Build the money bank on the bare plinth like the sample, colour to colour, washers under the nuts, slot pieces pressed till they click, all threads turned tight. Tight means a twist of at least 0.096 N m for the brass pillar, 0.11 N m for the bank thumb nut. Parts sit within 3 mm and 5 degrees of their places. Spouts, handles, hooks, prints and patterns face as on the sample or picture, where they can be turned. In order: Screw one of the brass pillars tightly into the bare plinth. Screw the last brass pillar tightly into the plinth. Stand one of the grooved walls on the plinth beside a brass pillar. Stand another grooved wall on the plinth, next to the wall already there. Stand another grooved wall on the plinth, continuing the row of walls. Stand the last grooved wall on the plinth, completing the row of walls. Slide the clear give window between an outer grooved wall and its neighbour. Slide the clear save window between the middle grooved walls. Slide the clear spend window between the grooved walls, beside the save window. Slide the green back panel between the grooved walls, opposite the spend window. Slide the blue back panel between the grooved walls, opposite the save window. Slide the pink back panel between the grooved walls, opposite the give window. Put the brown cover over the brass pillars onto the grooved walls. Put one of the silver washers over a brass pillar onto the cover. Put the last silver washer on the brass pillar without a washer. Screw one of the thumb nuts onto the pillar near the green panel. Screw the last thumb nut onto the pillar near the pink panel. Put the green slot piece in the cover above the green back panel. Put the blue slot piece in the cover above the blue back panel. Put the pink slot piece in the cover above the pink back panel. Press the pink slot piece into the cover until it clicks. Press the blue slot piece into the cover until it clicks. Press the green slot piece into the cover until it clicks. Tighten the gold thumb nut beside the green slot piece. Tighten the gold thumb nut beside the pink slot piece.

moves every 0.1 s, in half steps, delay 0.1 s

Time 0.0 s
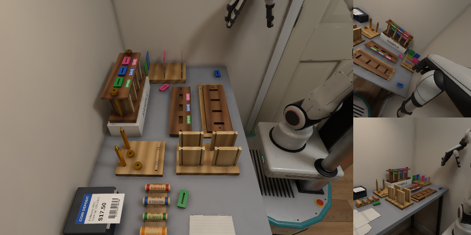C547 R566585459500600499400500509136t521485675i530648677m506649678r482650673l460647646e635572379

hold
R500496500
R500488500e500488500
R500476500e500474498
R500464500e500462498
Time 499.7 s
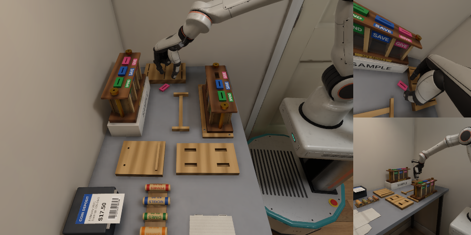C547 R477634439498600501417498555024t522533677i522596678m509561605r486557594l470555584e605536406

R481564515502514502500t500503499i500498499l500500501
R492546505502508502500t501510498i501492498m500500498r500501498l500500498
R500522502502504502500t499503500i499501500m500500501r500501500l500500499
Rt500504500i500497500m500501500r500500499
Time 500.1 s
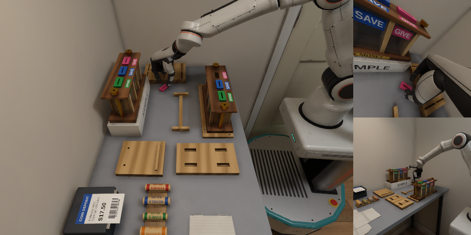C547 R474645441498600502421497561014t522540675i522590677m509561604r486557593l469555583e599540407

R502498500t499498501i499505501m500501502r500500501l501500501
R502500500500500500500
R502500500m500500501r500500501
hold
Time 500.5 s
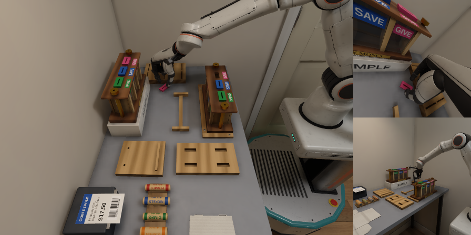C547 R474645441498600502421497561019t521538676i522595678m509562606r486557594l470555584e599540407

Rt500499500
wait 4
R502496498
hold
R504498500
Rm499500500
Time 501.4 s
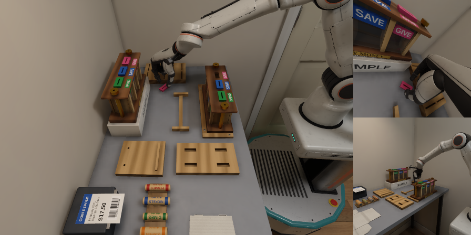C547 R474645441498600502421497561019t521538676i522595678m509562606r486557594l470555584e599540407

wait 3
Ri500501500
hold
Ri501500500
Rm499500500
hold
R500506500t500504500i500497500
R500518498
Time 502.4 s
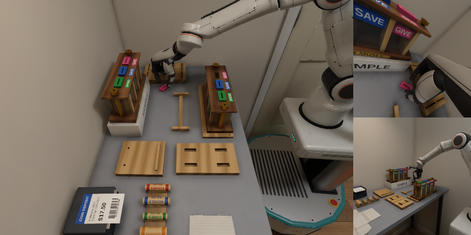C547 R474646441498600502421497561018t521539676i523594678m507562606r486557594l470555584e599540407

R502524498t500504500i500497500
R502522500t500504500i500496500
R502514500m499500500
R502506500t500503500i501496500
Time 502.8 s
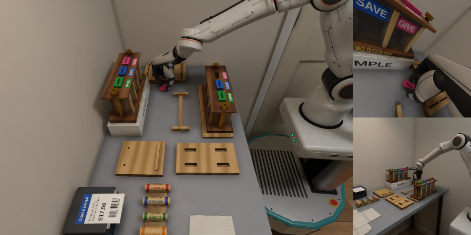C547 R474650441498600502421497561011t522543676i524591678m507562606r486557594l470555584e597541407

Rt500504500i500495500
Rt500501499i499498499m501500500
R502494500t501507498i500493497m501500497r500500497l500500498
R502488500t501512497i501488496m501500495r500500496l501500496
